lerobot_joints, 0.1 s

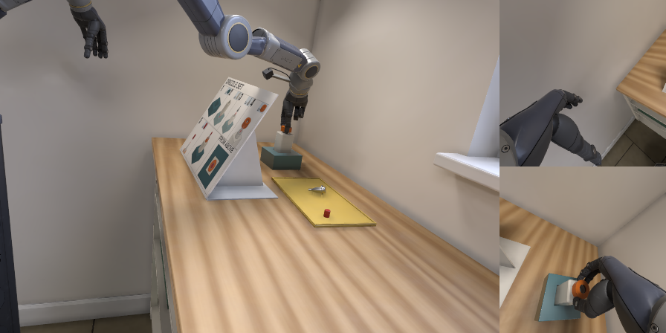R joints 21 54 0 25 31 -55 -57, 675 -339 970, 0 0 -100, 92 40 0, 28, tips 14 24 124, 24 67 125, 6 68 125, -10 41 57, -21 40 52. L joints 62 43 -93 131 11 -108 70, 387 199 1131, 0 0 -100, -91 -42 0, 96, tips 15 12 123, 21 -106 124, 4 -106 125, -13 -107 122, -28 -104 102. Torso joints 789. Base. Camera -421 -699 1184, 88 38 -30, 43 -90 12
{"right_j1.pos": 20.9, "right_j2.pos": 53.9, "right_j3.pos": -0.1, "right_j4.pos": 25.0, "right_j5.pos": 31.3, "right_j6.pos": -54.8, "right_j7.pos": -57.4, "right_grip.pos": 30, "right_thumb_x.pos": 14.0, "right_thumb_y.pos": 24.3, "right_thumb_z.pos": 124.0, "right_index_x.pos": 23.7, "right_index_y.pos": 67.5, "right_index_z.pos": 124.9, "right_middle_x.pos": 5.8, "right_middle_y.pos": 68.0, "right_middle_z.pos": 125.0, "right_ring_x.pos": -9.6, "right_ring_y.pos": 40.8, "right_ring_z.pos": 57.4, "right_little_x.pos": -21.4, "right_little_y.pos": 40.2, "right_little_z.pos": 52.4, "left_j1.pos": 62.0, "left_j2.pos": 43.1, "left_j3.pos": -92.8, "left_j4.pos": 131.3, "left_j5.pos": 10.9, "left_j6.pos": -108.5, "left_j7.pos": 69.7, "left_grip.pos": 100, "left_thumb_x.pos": 15.1, "left_thumb_y.pos": 12.0, "left_thumb_z.pos": 123.1, "left_index_x.pos": 21.1, "left_index_y.pos": -105.7, "left_index_z.pos": 124.2, "left_middle_x.pos": 4.0, "left_middle_y.pos": -106.2, "left_middle_z.pos": 125.3, "left_ring_x.pos": -12.5, "left_ring_y.pos": -106.9, "left_ring_z.pos": 121.5, "left_little_x.pos": -28.1, "left_little_y.pos": -104.4, "left_little_z.pos": 102.2, "t1.pos": 789.0, "forward.pos": 0.0, "left.pos": 0.0, "turn_left.pos": 0.0}

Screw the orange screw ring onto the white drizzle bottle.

{"right_j1.pos": 22.0, "right_j2.pos": 62.1, "right_j3.pos": 1.3, "right_j4.pos": 10.1, "right_j5.pos": 36.2, "right_j6.pos": -55.7, "right_j7.pos": -73.5, "right_grip.pos": 14, "right_thumb_x.pos": 14.0, "right_thumb_y.pos": 29.3, "right_thumb_z.pos": 123.0, "right_index_x.pos": 23.7, "right_index_y.pos": 65.0, "right_index_z.pos": 124.4, "right_middle_x.pos": 5.8, "right_middle_y.pos": 65.5, "right_middle_z.pos": 124.5, "right_ring_x.pos": -9.7, "right_ring_y.pos": 41.0, "right_ring_z.pos": 57.3, "right_little_x.pos": -21.0, "right_little_y.pos": 40.0, "right_little_z.pos": 52.5, "left_j1.pos": 61.9, "left_j2.pos": 43.1, "left_j3.pos": -92.7, "left_j4.pos": 131.2, "left_j5.pos": 11.0, "left_j6.pos": -108.6, "left_j7.pos": 69.7, "left_grip.pos": 100, "left_thumb_x.pos": 15.1, "left_thumb_y.pos": 12.0, "left_thumb_z.pos": 123.1, "left_index_x.pos": 21.1, "left_index_y.pos": -105.7, "left_index_z.pos": 124.2, "left_middle_x.pos": 4.0, "left_middle_y.pos": -106.2, "left_middle_z.pos": 125.3, "left_ring_x.pos": -12.5, "left_ring_y.pos": -106.9, "left_ring_z.pos": 121.5, "left_little_x.pos": -28.1, "left_little_y.pos": -104.4, "left_little_z.pos": 102.2, "t1.pos": 788.9, "forward.pos": 0.0, "left.pos": 0.0, "turn_left.pos": 0.0}
